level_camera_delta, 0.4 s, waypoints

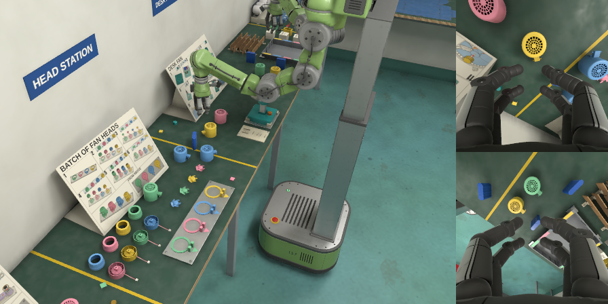R 275 931 2187, 0 100 0, -38 0 93, 24, tips 19 -20 146, 18 20 146, -18 20 146, -18 -20 146. L -91 1053 1559, 0 100 1, 26 1 -97, 26, tips 18 21 146, 18 -21 146, -18 -20 147, -18 21 147. Base. Camera 1197, 2 64 77, 100 -3 0

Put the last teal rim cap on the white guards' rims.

R499500500500500500501t500500500i500500500m500500500r500501500 L500500500500500500499t500499500i500500501m500500500r500499500 B575507497
